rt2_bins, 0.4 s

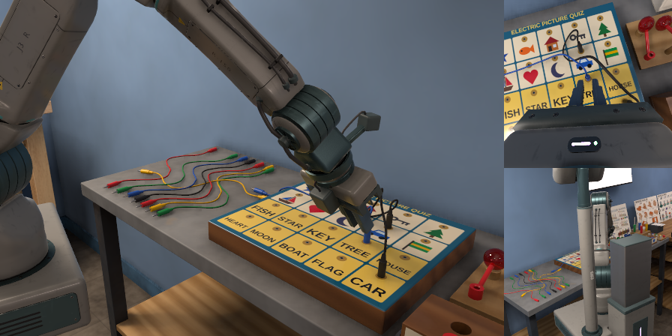R 565 -314 905, 56 4 -83, 6 -100 0, 16. Base. Camera 96 -759 1222, 48 81 -34, 86 -51 0

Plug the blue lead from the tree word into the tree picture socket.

0 118 128 186 127 153 128 219 128 128 128
